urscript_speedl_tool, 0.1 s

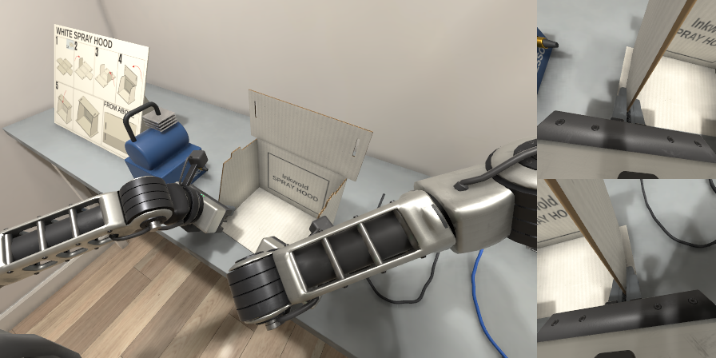R 73 432 223, 40 75 53, 80 0 -60, 3. L -90 427 340, 40 75 53, 80 0 -60, 3. Base. Head 18 45. Camera 451, 0 70 71, 100 0 0

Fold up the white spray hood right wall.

speedl(in_tool([0.006, 0.000, -0.007, 0.00, 0.00, 0.00]), a=5) # right
rq_move(186) # right
speedl(in_tool([0.007, 0.000, -0.008, 0.00, 0.00, 0.00]), a=5) # left
rq_move(255) # left
set_base([0.000, 0.000, 0.00])
set_head([0.00, 0.00])
